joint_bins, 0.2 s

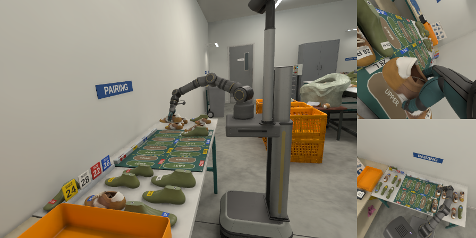R joints 33 61 31 58 14 65 -117, 601 -55 115, 24 0 -97, 1 100 0, 58, tips 13 7 105, 18 78 107, 4 77 105. Torso joints 587. Base. Camera 147 1282 464, 27 -93 -24, -96 -26 -9

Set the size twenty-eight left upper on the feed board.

125 132 127 122 127 129 129 135 128 128 128 128 128 128 128 128 128 128 128 128 128
